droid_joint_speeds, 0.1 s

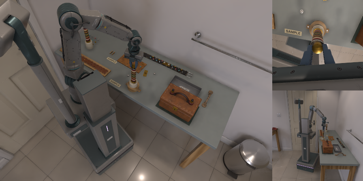R joints 64 5 -45 123 4 53 126, -44 -350 248, -1 0 -100, -84 -54 0, 24. Torso joints 527. Base. Camera -650 170 1118, 42 -38 -82, -64 -77 3

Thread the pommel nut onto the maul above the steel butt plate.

[-0.20, 0.00, -0.18, 0.01, 0.00, -0.01, 1.89, 0.85, 0.000, 0.000, 0.000, 0.00]
